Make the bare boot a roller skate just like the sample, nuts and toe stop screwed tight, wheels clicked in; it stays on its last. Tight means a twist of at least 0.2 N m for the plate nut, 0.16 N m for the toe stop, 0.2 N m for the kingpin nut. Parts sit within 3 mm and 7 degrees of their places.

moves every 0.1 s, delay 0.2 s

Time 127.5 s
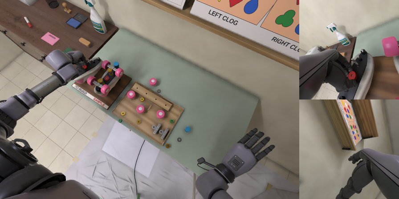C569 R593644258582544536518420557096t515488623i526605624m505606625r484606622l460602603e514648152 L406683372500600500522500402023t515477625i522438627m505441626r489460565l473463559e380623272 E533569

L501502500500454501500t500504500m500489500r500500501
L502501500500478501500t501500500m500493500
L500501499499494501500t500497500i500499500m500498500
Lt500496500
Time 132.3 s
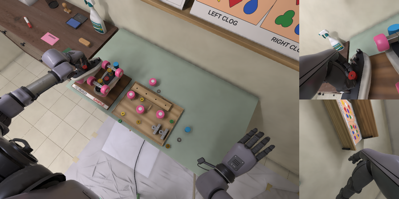C569 R593644259582544536518420557096t515488623i526605624m505606625r484606622l460602603e515648152 L407684372499600500483500401019t515476625i522440626m505445627r489460566l473462559e374614274 E533569

L500499498500496500500t500502500i500500501m500499500r500500501
L500498499500490500500t500503500i500499500r500500501
L500498500500482500500t500503500m500500499
L500499500500471500500t500503500m500500499
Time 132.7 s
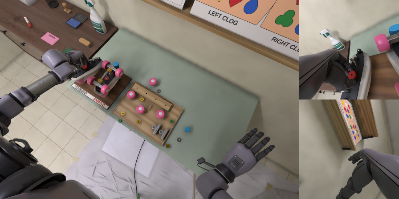C569 R593644258582544536518420557096t515488623i526605624m505606625r484606622l460602603e515648152 L407683372499600500490500400022t515477625i522437627m505442627r489460566l473462559e374615273 E533569

L500501500500463500500t500505500i500496500m500497500
L501502500500460500500t500506500i501491499m500490499
L500503500500460500500t500504500i501491499m500487499
L499503501500460501500t501500500i501495499m500491499
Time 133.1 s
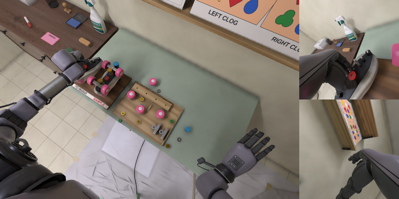C569 R594644258582544536518420557096t515488623i526605624m505606625r484606622l460602603e514648152 L407683372500600500540500408031t514482625i522434626m505438626r489460566l473462559e385627273 E533569

L500502500500466501500t501498500
L502501500500481501500t500497500i500501500
Lt500497500
Lt500497500
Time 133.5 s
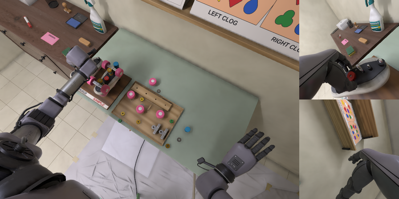C569 R594644258582544536518420557096t515488623i526605624m505606625r484606622l460602603e514648152 L407684372500600501577500436037t515481625i523429625m505429625r489460566l473462559e400636277 E533569

Lt500497500
Lt500496500i500503500m500502500
Lt500494500i499506500m500505500
L500500499t500494500
Lt500499499i499506499m500505500
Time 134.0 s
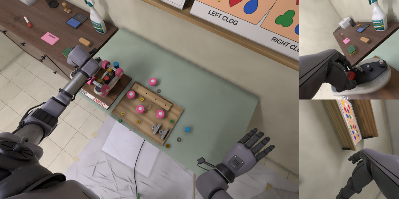C569 R594644258582544536518420557096t515488623i526605624m505606625r484606622l460602603e514648152 L407684372499600500577501436032t515477625i522431626m505430625r489460566l473462559e401636277 E533569

L499500500t500500499i499506500m500505500
Lm500505500
Li500504500m500505500
Li500501500m500505500
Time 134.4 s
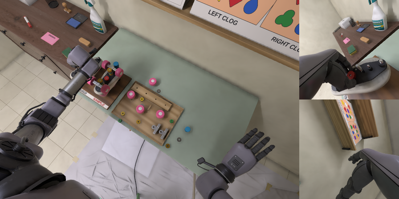C569 R593644258582544536518420557096t515488623i526605624m505606625r484606622l460602603e514648152 L406684372499600500577501436024t515477624i522438625m505437625r489460566l473462559e400636277 E533569

L500500500500507500500m500505500
L500500500499525499500i500502500m500501500
L500500500499540499500t500492499i500505499m500502499r500500499
L501500500500545499500t501485497i499508497m500504497r500500497l500500497
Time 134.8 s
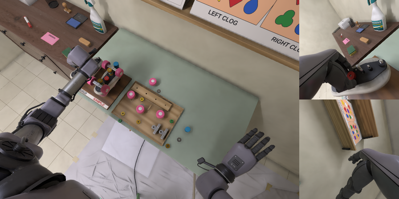C569 R594644259582544536518420557096t515488623i526605624m505606625r484606622l460602603e515648152 L407684372499600500570501429022t515477624i522439626m505441626r489460566l473462559e395634275 E533569

L502500500500547499500t501481495i499510496m500507496
L502500499500546499500r500500497
L501499499500538499500i499512496m500507497r500500497l500500498
L501499500501520499500i499513496l500500498
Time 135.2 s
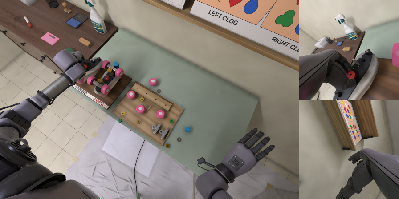C569 R594644258582544536518420557096t515488623i526605624m505606625r484606622l460602603e515648152 L407684372499600499510499400018t515474624i522440626m505443624r489460563l473462557e377619273 E533569

Lt501484496r500500497l500500498
L501499500500501499500t501488498i499510497m500504499l500500498
Lr500499497l500499498
Lr500499497l500499498
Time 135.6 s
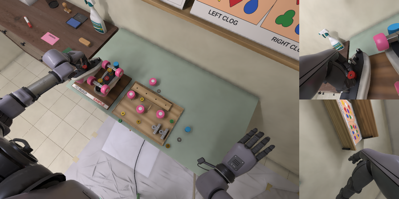C569 R594644258582544536518420557096t515488623i526605624m505606625r484606622l460602603e515648152 L407684372499600500484500401018t515474624i522440626m505443624r489460560l473462555e374615274 E533569

Ll500499498
Lt501489497i499508497m500504498r500499499
L500499499t501496499i500503499m500502499l500500501
L500498499500498500500t500501500i500499500m500499500r500500501
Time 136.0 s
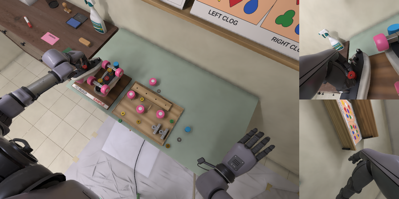C569 R593644258582544536518420557096t515488623i526605624m505606625r484606622l460602603e515648152 L407684372500600500484500401018t515474625i522440626m505443625r488459557l473461552e374615274 E533569

L500497500500493500500
L500496500500487500500t500501500m500499500r500501501
L500499500499471500500i500499500m500499500
L500502500499452500500t500502500i500498500m500498500
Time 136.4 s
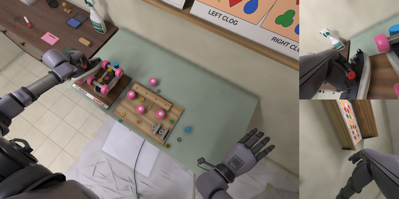C569 R593644258582544536518420557096t515488623i526605624m505606625r484606622l460602603e514648152 L407683372500600500491500400022t515476625i522438626m505442625r488459558l473461553e375615273 E533569

L501504500500443501500t500505500i501493500m500493500r500500502l500501501
L500504501500443501500t500505500i501491500m500488500r500501505l500501503
L501502500500460501500t500502500r500501506l500501504
Lt500499500i500497499m500495500r500501505l500500504
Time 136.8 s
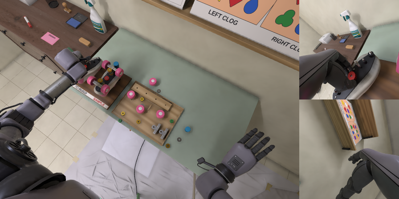C569 R594644258582544536518420557096t515488623i526605624m505606625r484606622l460602603e514648152 L406684372501600500558499419029t515479625i522434626m505437625r488459559l473462554e395633275 E533569

L499501499499497501500t500497500r500500503l500500503
Lt500496500r500500502l500500502
Li500501500m500501500
Lt500494500i500504500m500504500
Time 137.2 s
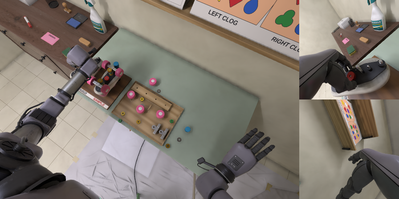C569 R593644258582544536518420557096t515488623i526605624m505606625r484606622l460602603e514648152 L407684372501600500576499435035t515479625i523429625m505429625r489460565l473462558e400635277 E533569

L500500499500501501500t500494500m500505500
L500500499500515501500t500499500i500504500m500505500
L500500500500534500500i500504500m500505500
L499500500500543500500i500504500m500505500
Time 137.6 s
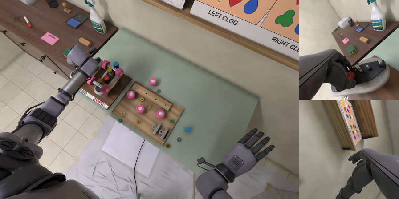C569 R594644258582544536518420557096t515488623i526605624m505606625r484606622l460602603e515648152 L407684372500600500574500432027t515475625i522433625m505433625r489460566l473462559e397635276 E533569

L500500500500545499500i500504500m500505500
L502500500500546499500i500502500m500505500
L504500499500544498500i500501500m500505500
L506500499501530498500m500505500
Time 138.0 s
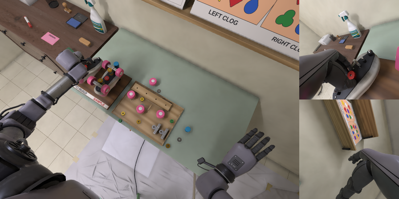C569 R593644259582544536518420557096t515488623i526605624m505606625r484606622l460602603e515648152 L406684372498600499519499402025t515476625i522434626m505439625r489460566l473462559e379621273 E533569

L508500498501512498500m500505500
Lm500505500
L509501498t500496500i500505499m500501500
Lt501491498i499508498m500502498r500500499
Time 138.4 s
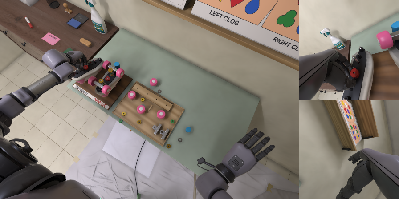C569 R595641258582544536518420557096t515488623i526605624m505606625r484606622l460602603e517645151 L406681371498600500485500401022t515476625i522433626m505445625r489460566l473462559e376611272 E533569

Lt501485496i499511497m500505497r500500497l500500498
Lt502482494i499513496m500507496
Lt502485496r500500497l500500497
Lm500503499r500500497
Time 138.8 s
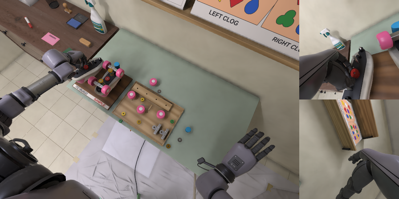C569 R593644259582544536518420557096t515488623i526605624m505606625r484606622l460602603e515648152 L406684372498600500485500401009t514468623i522437625m505450623r489460564l473462558e375615274 E533569

Li499510497l500500498
Li499512497m500501500r500500497l500500498
Lt503491498i499508498
L504500499t501497499i500502499r500500501l500500501
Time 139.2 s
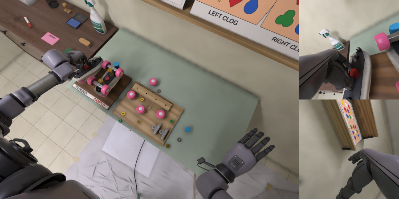C569 R593644259582544536518420557096t515488623i526605624m505606625r484606622l460602603e515648152 L406684372499600500484500401006t513466623i522437625m505454622r489460561l473462555e374615274 E533569

L504499499499497499500t500501500i500499500m500499500
L504498499500491499500
L504498500500482499500t501501500i500499500m500498500
L502500501500466500500m500498500
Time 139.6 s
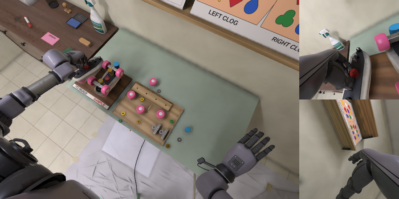C569 R593644258582544536518420557096t515488623i526605624m505606625r484606622l460602603e515648152 L407683372499600500488500401008t512467623i522436626m505454621r489460561l473462556e375616273 E533569

L501501501500451500500t501503499i500497499m500496500
L501503501500444500500t502508500i501493500m500488502r500500502l500500501
L501503501500449501500t504511501i501490500m500482503r500500503l500500502
L503502501500468501500t506511501m500483503r500500504l500500503
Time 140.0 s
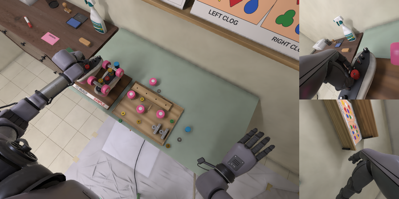C569 R593644258582544536518420557096t515488623i526605624m505606625r484606622l460602603e514648152 L407683372500600500543499410013t511470623i522434625m505450621r489460561l473462556e390631274 E533569

L503501501500488501500t506508501i500498500m500488502
Lt501501500i500502500r500500502
Lt499496500i500504500
Lt499494500
